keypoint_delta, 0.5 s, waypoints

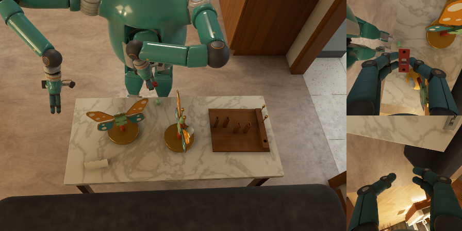R -459 1040 627, -15 91 -40, 34 -33 -88, 35, tips 0 -26 145, 12 26 147, -12 25 147. L -41 980 725, 24 97 5, 23 0 -97, 17, tips 0 17 145, 12 -18 146, -12 -17 147. Base. Camera 1193, 5 86 50, 100 -6 0

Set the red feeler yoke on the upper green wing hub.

R500500500502499496498502504t500500500i500500500m500499500 L417439434496500517502500488t500487495i500509497m500511496 B501500500
